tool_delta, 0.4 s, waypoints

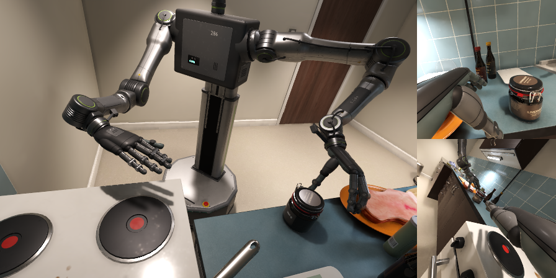R -158 473 487, 37 91 -20, 84 -42 -35, 34, tips 66 123 88, 31 167 120, 5 183 121, -21 169 121, -47 144 105. L 434 463 431, -34 80 -49, -40 34 85, 112, tips 17 9 148, 25 -121 149, 5 -121 149, -15 -121 145, -33 -120 124. Camera 1431, 7 56 82, 99 -12 0

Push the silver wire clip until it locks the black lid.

done
